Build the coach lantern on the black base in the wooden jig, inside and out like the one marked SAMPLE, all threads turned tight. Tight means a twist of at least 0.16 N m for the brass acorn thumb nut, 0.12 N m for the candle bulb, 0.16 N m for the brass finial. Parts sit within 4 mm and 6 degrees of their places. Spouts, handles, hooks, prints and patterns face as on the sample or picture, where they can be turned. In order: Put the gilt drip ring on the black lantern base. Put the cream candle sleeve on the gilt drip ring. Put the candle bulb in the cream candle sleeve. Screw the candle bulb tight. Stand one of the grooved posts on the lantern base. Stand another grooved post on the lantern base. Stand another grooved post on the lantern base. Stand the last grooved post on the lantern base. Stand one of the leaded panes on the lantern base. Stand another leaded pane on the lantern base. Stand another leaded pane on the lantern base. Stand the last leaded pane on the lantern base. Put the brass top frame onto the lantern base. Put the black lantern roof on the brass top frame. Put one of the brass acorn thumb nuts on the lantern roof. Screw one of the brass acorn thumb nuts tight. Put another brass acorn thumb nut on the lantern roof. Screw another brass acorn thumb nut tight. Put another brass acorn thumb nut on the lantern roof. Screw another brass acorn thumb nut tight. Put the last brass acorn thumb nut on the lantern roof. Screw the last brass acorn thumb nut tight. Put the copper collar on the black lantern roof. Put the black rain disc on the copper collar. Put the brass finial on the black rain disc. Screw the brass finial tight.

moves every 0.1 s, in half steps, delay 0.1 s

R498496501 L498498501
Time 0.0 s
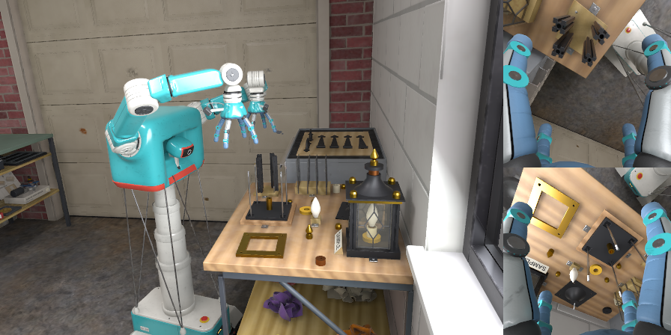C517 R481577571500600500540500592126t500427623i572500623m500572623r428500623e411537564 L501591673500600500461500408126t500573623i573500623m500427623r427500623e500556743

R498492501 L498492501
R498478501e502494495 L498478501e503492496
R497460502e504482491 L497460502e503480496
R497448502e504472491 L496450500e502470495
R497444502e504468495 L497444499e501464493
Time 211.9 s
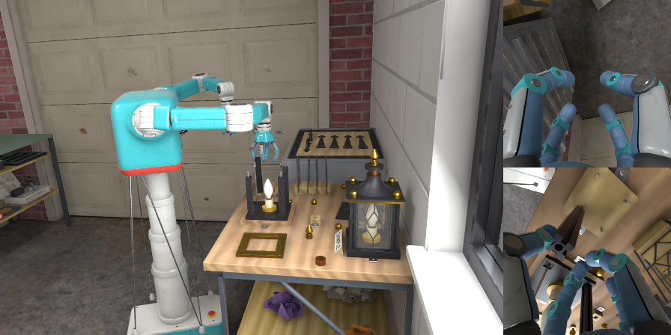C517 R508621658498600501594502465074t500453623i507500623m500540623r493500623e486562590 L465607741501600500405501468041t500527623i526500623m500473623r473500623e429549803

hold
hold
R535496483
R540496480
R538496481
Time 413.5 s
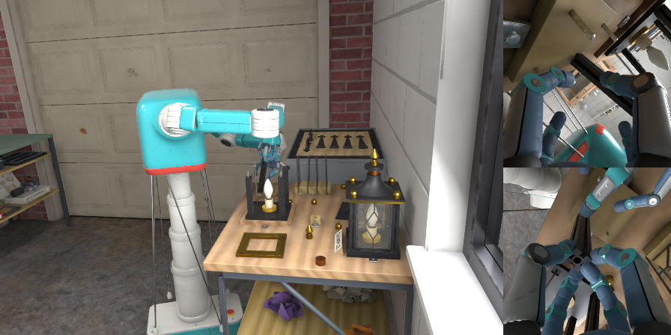C517 R510621656481598509587521456011t500476626i513500622m500501616r489500621e507566581 L507643676466547419592500462058t500527623i526500623m500456623r436500621e464615758

R493498483490538501500t500539474i464497468m502483487r528497478
R495500482492532501500i463497467m502481485r526496479
R497500488496508502500t501539474i467496470m503481484r522496483
R500498494500480498500t501539474i471496475m503480484r520495485
R504498500502466496500t501539473i471496474m504481484r519495485
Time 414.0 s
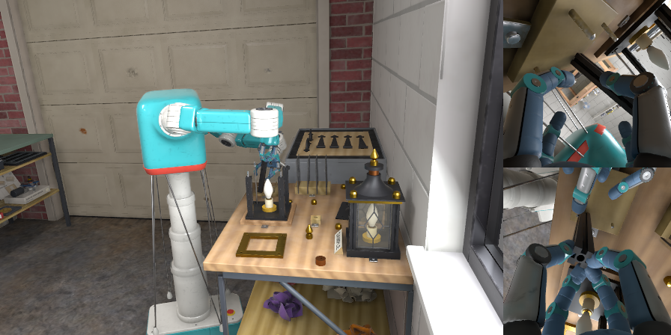C517 R509621655482598509573520435013t500477626i508500619m500503618r494500619e506565579 L507643676466547419592500461058t500527623i526500623m500456623r436500621e464615758

R504498502504464496500t501540473i472500476m500476477r521494483
R504498504504462496500t501540473i474500478r521494484
R503498508506460494500t501541472i475499478r521493484
R505498514506460494500t501539473i473500476m500477478r521493484
R505498516506460494500t501539473r521492485
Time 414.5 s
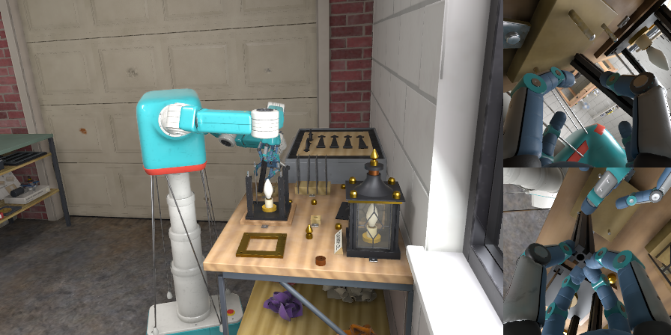C517 R510621656481598508589520460012t500476625i506500618m500502617r493500619e507566581 L507643676466547419592500462058t500527623i526500623m500456623r436500621e464615758

R507496519508460495500t501540473i474500477r521492485
R506496521508460495500t500540475r527500475
R504496520508460495500
R505496518506464494500
R501498510502488496500r527500476
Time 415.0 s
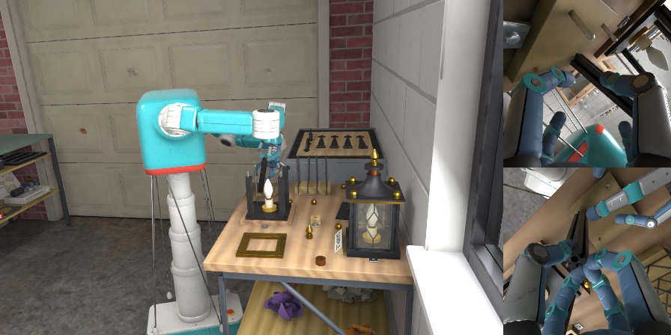C517 R511621658481598508598520492014t500475626i506500618m500502617r493500619e507567584 L507643676466547419592500462058t500527623i526500623m500456623r436500621e464615758

R498498504498516498500
R496498498496530500500e499490492
R494498496496534500500
R494498496494534502500
R494498494494534502500
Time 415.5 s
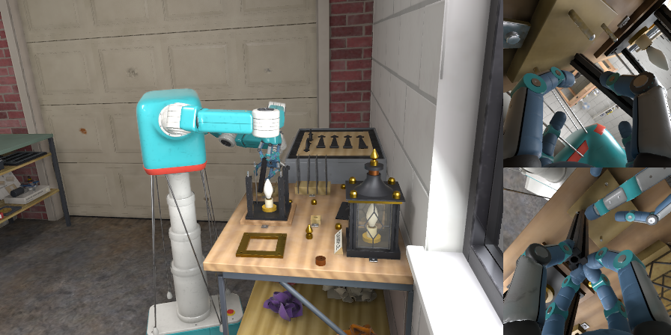C517 R511621658482598508596520479012t500477626i507500618m500502617r493500619e507566583 L507643676466547419592500462058t500527623i526500623m500456623r436500621e464615758

R495498492494536502500
R493498489494536500500t500535478i475500480m500480481r524500480
R493498487494536502500t500536477i474500479m500479480r525500479
R493498485492536501500t500537475i473500477m500477478r526500477
R491498485492538503500
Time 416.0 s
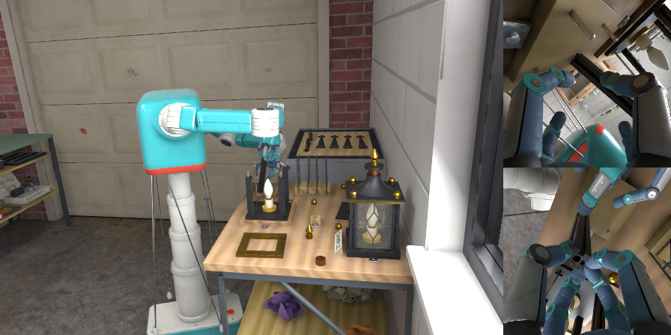C517 R510621656482598509584520450012t500477626i507500618m500502617r494500618e507565581 L507643676466547419592500461058t500527623i526500623m500456623r436500621e464615758

R491498485492536503500
R491498487494522502500
R495498488494508502500
hold
Rr525500478
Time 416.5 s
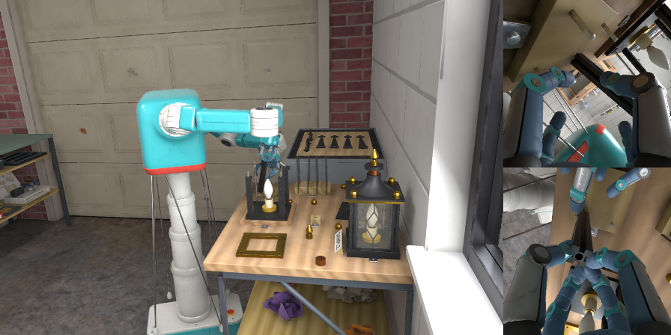C517 R509621655483598510570519431012t500477626i507500618m500502617r495500618e506565579 L507643676466547419592500461058t500527623i526500623m500456623r436500621e464615758

Rt500530483i478500483m500482484r520500484
Rt500511496i492500495m500493495r507500495 L500498502
Rt500499500i501500500m500501500r499500500 L496496500
Rt500498500i502500500m500502500r498500500 L494494498
R495498492498496500500t500498500i502500500m500504501r496500501 L492494495
R496500500500488498500t500500498i502500499m500504500r496500500 L491496489
